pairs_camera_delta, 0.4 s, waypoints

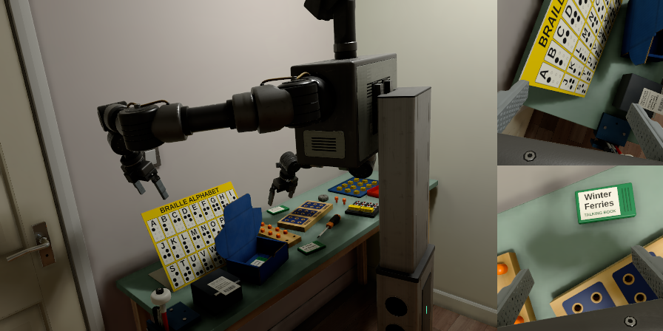R 145 152 1814, -16 79 59, 81 -24 54, 110. L -313 89 1302, 33 79 53, 78 9 -62, 110. Base. Camera 751, -10 -96 -27

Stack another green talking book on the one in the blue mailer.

R: position x=-3 y=-21 z=+88 rotation rx=+0.5 ry=+6.8 rz=+1.7 | L: position x=+0 y=+0 z=+0 | base forward=+0 left=+0 turn_left=+0.0
